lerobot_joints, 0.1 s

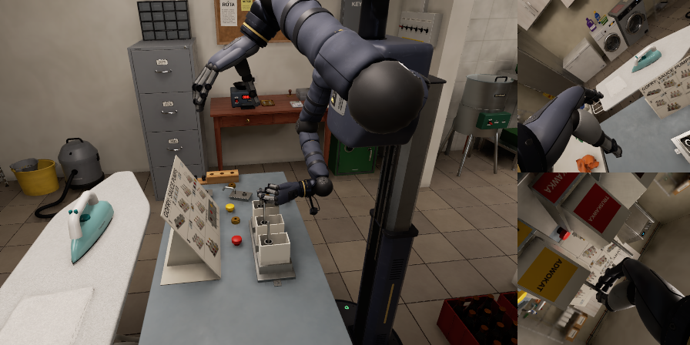R joints 9 32 -93 101 -80 -88 22, 337 -129 174, 81 -59 -5, 59 81 -1, 3, tips 14 36 124, 24 55 125, 6 54 125, -9 40 59, -20 38 56. L joints 111 60 -73 126 85 -97 64, 442 218 611, 0 0 -100, -100 0 0, 96, tips 15 12 123, 21 -106 124, 4 -106 125, -13 -107 122, -28 -104 102. Torso joints 934. Base. Camera 450 927 807, -9 -88 -46, -99 11 -2
{"right_j1.pos": 9.2, "right_j2.pos": 31.7, "right_j3.pos": -93.1, "right_j4.pos": 101.4, "right_j5.pos": -79.9, "right_j6.pos": -88.2, "right_j7.pos": 21.9, "right_grip.pos": 3, "right_thumb_x.pos": 14.4, "right_thumb_y.pos": 36.5, "right_thumb_z.pos": 123.9, "right_index_x.pos": 24.0, "right_index_y.pos": 54.5, "right_index_z.pos": 125.3, "right_middle_x.pos": 6.5, "right_middle_y.pos": 54.3, "right_middle_z.pos": 125.5, "right_ring_x.pos": -9.4, "right_ring_y.pos": 40.2, "right_ring_z.pos": 58.9, "right_little_x.pos": -20.1, "right_little_y.pos": 38.0, "right_little_z.pos": 56.1, "left_j1.pos": 111.1, "left_j2.pos": 60.0, "left_j3.pos": -73.1, "left_j4.pos": 125.5, "left_j5.pos": 85.4, "left_j6.pos": -97.1, "left_j7.pos": 64.1, "left_grip.pos": 100, "left_thumb_x.pos": 15.1, "left_thumb_y.pos": 12.0, "left_thumb_z.pos": 123.1, "left_index_x.pos": 21.1, "left_index_y.pos": -105.7, "left_index_z.pos": 124.2, "left_middle_x.pos": 4.0, "left_middle_y.pos": -106.2, "left_middle_z.pos": 125.3, "left_ring_x.pos": -12.5, "left_ring_y.pos": -106.9, "left_ring_z.pos": 121.5, "left_little_x.pos": -28.1, "left_little_y.pos": -104.4, "left_little_z.pos": 102.2, "t1.pos": 933.9, "forward.pos": 0.0, "left.pos": 0.0, "turn_left.pos": 0.0}

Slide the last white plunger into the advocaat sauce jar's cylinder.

{"right_j1.pos": 9.1, "right_j2.pos": 31.6, "right_j3.pos": -93.1, "right_j4.pos": 100.9, "right_j5.pos": -79.8, "right_j6.pos": -88.1, "right_j7.pos": 22.3, "right_grip.pos": 0, "right_thumb_x.pos": 15.5, "right_thumb_y.pos": 46.5, "right_thumb_z.pos": 120.7, "right_index_x.pos": 22.7, "right_index_y.pos": 49.3, "right_index_z.pos": 122.9, "right_middle_x.pos": 6.1, "right_middle_y.pos": 49.6, "right_middle_z.pos": 122.9, "right_ring_x.pos": -9.5, "right_ring_y.pos": 40.3, "right_ring_z.pos": 58.4, "right_little_x.pos": -19.4, "right_little_y.pos": 38.0, "right_little_z.pos": 56.3, "left_j1.pos": 111.1, "left_j2.pos": 60.0, "left_j3.pos": -73.1, "left_j4.pos": 125.4, "left_j5.pos": 85.3, "left_j6.pos": -97.1, "left_j7.pos": 64.0, "left_grip.pos": 100, "left_thumb_x.pos": 15.1, "left_thumb_y.pos": 12.0, "left_thumb_z.pos": 123.1, "left_index_x.pos": 21.1, "left_index_y.pos": -105.7, "left_index_z.pos": 124.2, "left_middle_x.pos": 4.0, "left_middle_y.pos": -106.2, "left_middle_z.pos": 125.3, "left_ring_x.pos": -12.5, "left_ring_y.pos": -106.9, "left_ring_z.pos": 121.5, "left_little_x.pos": -28.1, "left_little_y.pos": -104.4, "left_little_z.pos": 102.2, "t1.pos": 933.8, "forward.pos": 0.1, "left.pos": 0.0, "turn_left.pos": 0.0}
